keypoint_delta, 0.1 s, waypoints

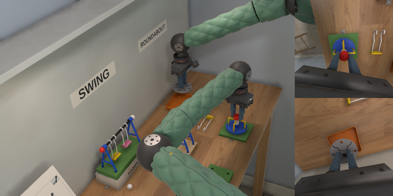R 79 861 1375, 0 100 0, -57 0 -82, 20. L 285 896 1145, 0 100 0, -68 0 73, 27. Base. Camera 980, -6 56 83, 99 10 0

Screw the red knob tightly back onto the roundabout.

R500499500496501493504501506 L500501500521499501478500499 B501500500
